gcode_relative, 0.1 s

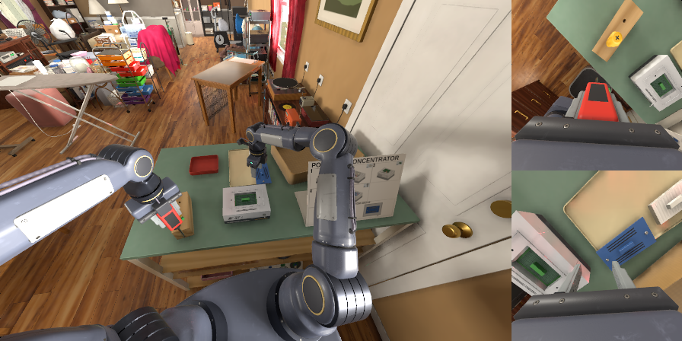R 585 -153 121, 1 0 -100, 77 -64 1, 57. L 331 176 275, 0 0 -100, 57 -82 0, 42. Base. Camera 41 -10 737, 65 -16 -74, -24 -97 0

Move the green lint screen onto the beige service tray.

T1 G91 G1 X-8.2 Y5.7 Z0.0 A0.0 B-0.2 C-3.9 S56.9
T2 G91 G1 X0.0 Y0.0 Z0.0 A0.0 B0.0 C0.0 S28.4
